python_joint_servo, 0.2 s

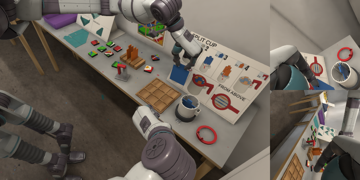R joints 60 56 -35 114 113 -67 -107, 620 -151 235, 50 51 -70, -65 75 8, 25, tips 21 26 153, 22 90 155, 9 54 93. L joints 90 39 -60 107 54 -80 22, 761 97 260, 7 17 -98, -83 55 3, 10, tips 21 -35 153, 24 -74 155, 9 -56 79. Torso joints 482. Base. Camera 526 -451 746, 3 65 -76, 100 -5 0
right.servo_j([1.055, 0.983, -0.616, 1.993, 1.967, -1.164, -1.861])
right.gripper.move(0.025)
right.move_thumb(0.021, 0.026, 0.153)
right.move_index(0.022, 0.090, 0.155)
right.move_middle(0.009, 0.054, 0.093)
left.servo_j([1.569, 0.689, -1.055, 1.867, 0.934, -1.403, 0.378])
left.gripper.move(0.010)
left.move_thumb(0.021, -0.035, 0.153)
left.move_index(0.024, -0.074, 0.155)
left.move_middle(0.009, -0.056, 0.079)
torso.move(0.482)
base.move(0.000, 0.000, 0.000)

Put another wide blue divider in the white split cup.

right.servo_j([1.054, 0.983, -0.615, 1.994, 1.968, -1.163, -1.862])
right.move_thumb(0.022, 0.027, 0.153)
right.move_middle(0.009, 0.055, 0.093)
left.servo_j([1.579, 0.605, -1.060, 1.756, 0.980, -1.331, 0.234])
left.gripper.move(0.000)
left.move_thumb(0.022, -0.045, 0.151)
left.move_index(0.025, -0.064, 0.152)
